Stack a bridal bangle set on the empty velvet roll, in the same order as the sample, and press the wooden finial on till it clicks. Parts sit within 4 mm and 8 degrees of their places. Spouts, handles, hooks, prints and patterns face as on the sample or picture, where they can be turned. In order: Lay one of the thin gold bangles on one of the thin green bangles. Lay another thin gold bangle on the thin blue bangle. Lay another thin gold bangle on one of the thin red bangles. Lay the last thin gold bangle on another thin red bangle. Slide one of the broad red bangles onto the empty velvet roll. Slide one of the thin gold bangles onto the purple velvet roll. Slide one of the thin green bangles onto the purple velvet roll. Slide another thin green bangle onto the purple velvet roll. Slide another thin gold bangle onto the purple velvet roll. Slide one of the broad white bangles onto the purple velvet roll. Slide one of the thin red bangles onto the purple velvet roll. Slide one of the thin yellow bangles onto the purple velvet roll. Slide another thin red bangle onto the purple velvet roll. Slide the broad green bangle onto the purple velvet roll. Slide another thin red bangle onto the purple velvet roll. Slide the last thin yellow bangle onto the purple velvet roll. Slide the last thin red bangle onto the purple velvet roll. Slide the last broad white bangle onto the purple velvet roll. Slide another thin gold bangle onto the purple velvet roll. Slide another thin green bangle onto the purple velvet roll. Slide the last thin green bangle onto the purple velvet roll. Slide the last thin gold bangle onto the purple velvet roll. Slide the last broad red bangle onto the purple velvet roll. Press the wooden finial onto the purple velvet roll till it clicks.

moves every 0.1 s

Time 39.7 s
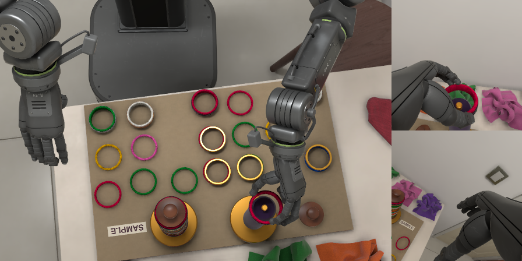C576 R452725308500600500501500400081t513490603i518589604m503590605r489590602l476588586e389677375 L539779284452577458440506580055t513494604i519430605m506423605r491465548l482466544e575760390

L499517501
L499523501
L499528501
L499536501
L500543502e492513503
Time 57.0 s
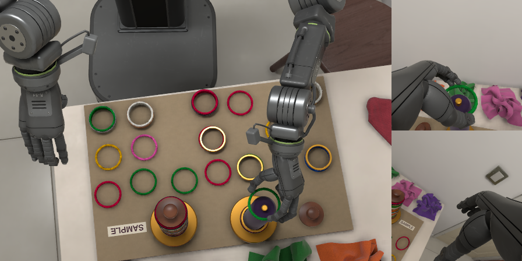C576 R452725308500600500501500400081t513490603i518589604m503590605r489590602l476588586e389677375 L538779285452578460441506581056t513495604i520430606m506423605r491465549l482466545e567770391

hold
hold
hold
L500502502
L500505502
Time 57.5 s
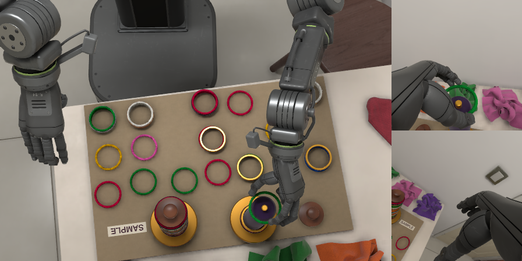C576 R452725308500600500501500400081t513490603i518589604m503590605r489590602l476588586e389677375 L538780284453578459441507580056t513495604i520430606m506423605r491465549l482466545e566771391

L500511502
L500516502
L499520502
L499524501
L500531501
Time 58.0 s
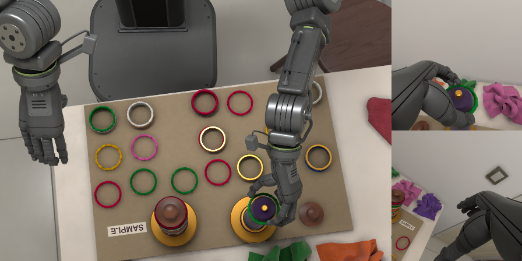C576 R452725308500600500501500400081t513490603i518589604m503590605r489590602l476588586e389677375 L538787284453578459441506580056t513495604i520430606m506423605r491465549l482466545e565773393

L500538501500499500500
L500542502
L499544502
L499544501500500500500
L499544501
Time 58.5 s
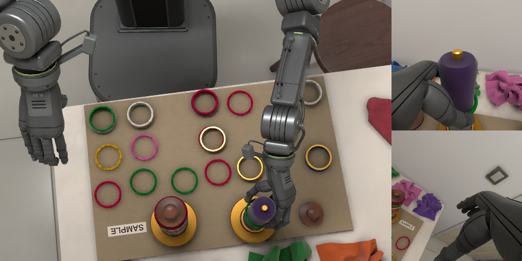C576 R452725308500600500501500400081t513490603i518589604m503590605r489590602l476588586e389677375 L539806284453578459440506580056t513495604i520430606m506423605r491465549l482466545e561779396

L500544501
L500543502
L500538502
L499530501
L500518501
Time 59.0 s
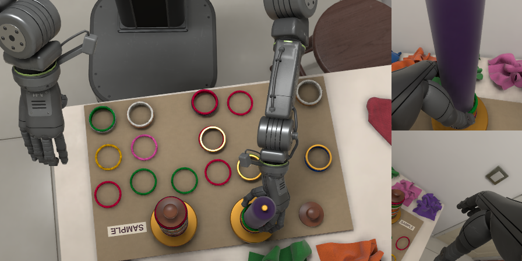C576 R452725308500600500501500400081t513490603i518589604m503590605r489590602l476588586e389677375 L539825284453578459440506580056t513495604i520430606m506423605r491465549l482466545e556782396

hold
hold
hold
hold
hold
L499499501t499495500m499504500e503497498
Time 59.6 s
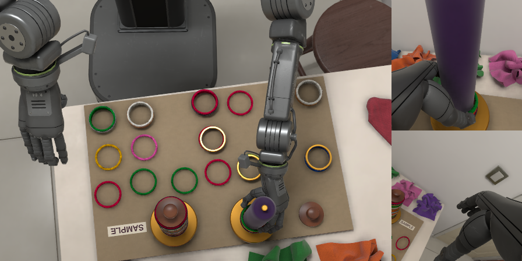C576 R452725308500600500501500400081t513490603i518589604m503590605r489590602l476588586e389678375 L539827284453578458440506580056t514495604i520430606m506423605r491465549l482466545e555782395

Lt500498500m500501500e503497498
L500498501t500501500i500499500m500499500
Lt500502500i500498500m500499500
L500497501t500502500i500497500m500498500
L500496502t500503500i500497500m500498500
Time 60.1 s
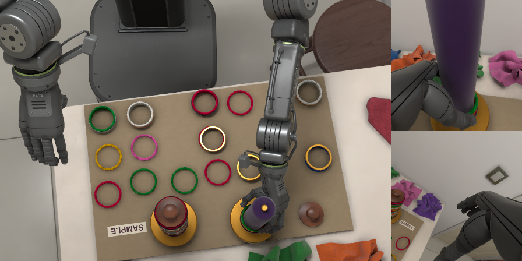C576 R452725308500600500501500400081t513490603i518589604m503590605r489590602l476588586e389678375 L539826284453578459440506580060t514497604i520427606m506421605r491465549l482466545e556782395

L502495503t500506500i500493500m500495500r500500501l500500501
L505495506t499511500i500488500m500490500
L512496512t499510500i500489500r500500503l500500502
L519496519i500493499m499496500
L522497524m499501500
